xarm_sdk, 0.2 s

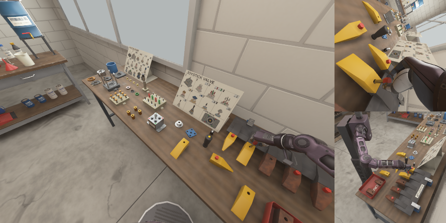R 524 -354 123, 32 -18 -93, 49 87 -1, 6, tips 13 25 105, 13 51 106, 6 37 56, -8 35 50, -18 34 45. Base. Camera 129 16 650, 68 17 -71, 25 -97 0
arm.set_servo_cartesian([524.0, -353.8, 123.4, -179.6, 21.6, 151.1])
arm.set_gripper_position(62)
arm.move_thumb(13.1, 25.2, 104.9)
arm.move_index(13.3, 50.5, 105.9)
arm.move_middle(5.7, 36.9, 56.4)
arm.move_ring(-8.0, 34.9, 50.1)
arm.move_little(-17.6, 34.1, 45.4)
base.move(0.0, 0.0, 0.0)

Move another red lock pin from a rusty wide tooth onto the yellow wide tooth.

arm.set_servo_cartesian([524.3, -353.2, 120.0, -179.6, 21.6, 151.1])
arm.set_gripper_position(0)
arm.move_thumb(14.1, 30.7, 103.3)
arm.move_index(14.1, 44.6, 104.3)
arm.move_middle(5.7, 36.9, 56.6)
arm.move_ring(-8.1, 34.8, 50.1)
arm.move_little(-17.3, 34.1, 45.6)
